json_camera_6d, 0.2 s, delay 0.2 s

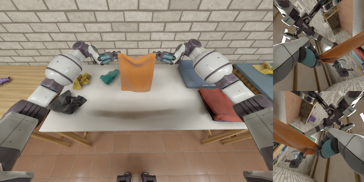R 112 -210 565, -99 -16 5, -15 72 -68, 0, tips 18 50 154, 26 66 155, 9 56 80. L -110 -209 564, 98 -19 1, -15 -72 68, 0, tips 18 -46 155, 26 -65 155, 9 -55 81. Base. Head 0 52. Camera 1483, 0 -62 -79
{"right": {"position": [0.112, -0.210, 0.565], "rotation": [-0.075, 0.677, 0.733, -0.149, 0.719, -0.679], "gripper": 0.000, "thumb": [0.018, 0.050, 0.154], "index": [0.026, 0.066, 0.155], "middle": [0.009, 0.056, 0.080]}, "left": {"position": [-0.110, -0.209, 0.564], "rotation": [0.120, 0.673, 0.730, -0.148, -0.715, 0.683], "gripper": 0.000, "thumb": [0.018, -0.046, 0.155], "index": [0.026, -0.065, 0.155], "middle": [0.009, -0.055, 0.081]}, "base": [0.000, 0.000, 0.000], "head": [-0.001, 0.907]}

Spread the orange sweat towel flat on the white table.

{"right": {"position": [0.112, -0.209, 0.565], "rotation": [-0.143, 0.892, 0.430, -0.180, 0.404, -0.897], "gripper": 0.000, "thumb": [0.022, 0.060, 0.152], "index": [0.027, 0.057, 0.152], "middle": [0.009, 0.056, 0.081]}, "left": {"position": [-0.111, -0.208, 0.564], "rotation": [0.193, 0.882, 0.430, -0.182, -0.398, 0.899], "gripper": 0.000, "thumb": [0.022, -0.058, 0.152], "index": [0.026, -0.056, 0.153], "middle": [0.009, -0.055, 0.081]}, "base": [0.000, 0.000, 0.000], "head": [0.000, 0.907]}
